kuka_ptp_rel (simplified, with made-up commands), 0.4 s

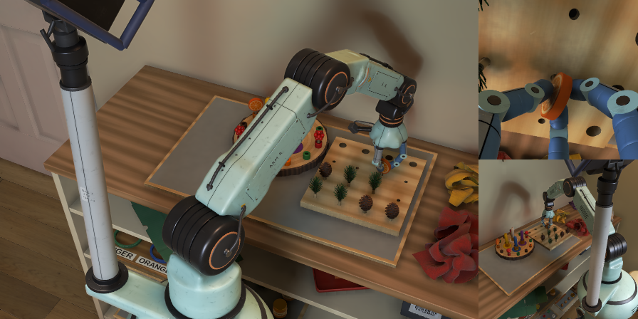R joints 18 50 72 3 52 -7, 580 -192 70, 1 1 -100, 97 -23 1, 14, tips 0 -14 148, 13 8 147, -13 8 147. Torso joints 296. Base. Camera -690 -456 1258, 64 35 -68, 45 -89 -4

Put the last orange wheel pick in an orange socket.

PTP_REL {A1 -0.16, A2 -1.95, A3 0.28, A4 -0.09, A5 1.64, A6 0.29}
GRIP(2.0)
SET_thumb({thumb_x 0.0, thumb_y 6.9, thumb_z -2.3})
SET_index({index_x -8.6, index_y -4.4, index_z -4.0})
SET_middle({middle_x 5.1, middle_y -3.0, middle_z -3.9})
